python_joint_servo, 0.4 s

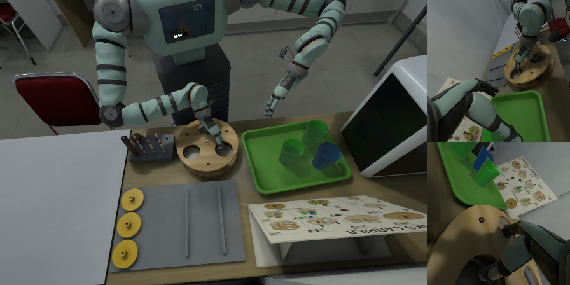R joints 51 32 -77 118 39 -107 111, 396 -26 46, 12 -8 -99, 96 26 9, 68, tips 13 -1 105, 19 80 105, 5 79 105. L joints 45 74 -37 123 104 -68 12, 433 198 203, 0 0 -100, -49 87 0, 81, tips 13 10 103, 18 -89 104, 3 -89 105. Torso joints 230. Base. Camera 829 -149 756, -51 14 -85, 33 94 -4
right.servo_j([0.892, 0.550, -1.341, 2.064, 0.674, -1.864, 1.934])
right.gripper.move(0.068)
right.move_thumb(0.013, -0.001, 0.105)
right.move_index(0.019, 0.080, 0.105)
right.move_middle(0.005, 0.079, 0.105)
left.servo_j([0.794, 1.294, -0.647, 2.143, 1.809, -1.181, 0.202])
left.gripper.move(0.081)
left.move_thumb(0.013, 0.010, 0.103)
left.move_index(0.018, -0.089, 0.104)
left.move_middle(0.003, -0.089, 0.105)
torso.move(0.230)
base.move(0.000, 0.000, 0.000)

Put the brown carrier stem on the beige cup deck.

right.servo_j([0.726, 0.493, -1.194, 2.035, 0.591, -1.844, 1.749])
right.gripper.move(0.069)
right.move_thumb(0.013, -0.002, 0.104)
right.move_index(0.020, 0.080, 0.105)
right.move_middle(0.005, 0.080, 0.105)
left.servo_j([0.751, 1.248, -0.671, 2.104, 1.762, -1.163, 0.167])
torso.move(0.248)
